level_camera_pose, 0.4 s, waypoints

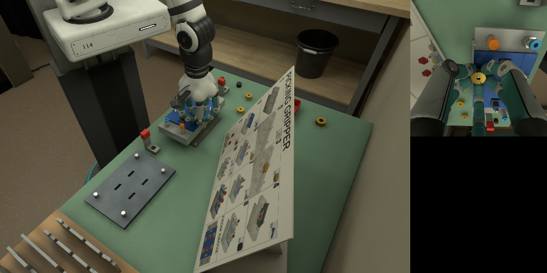R -28 551 594, 0 100 0, -10 0 99, 23, tips 0 -20 147, 19 -5 147, 11 16 147, -11 16 146, -19 -6 147. Base. Camera 636, -1 73 68, 100 2 0
R493638398500600500490500599023t500500500i500500500m500500500r500500500l500500500 B500500500

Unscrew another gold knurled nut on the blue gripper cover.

R493637398500600500556500583030t500497499i504498499m502502499r498503499l496499499
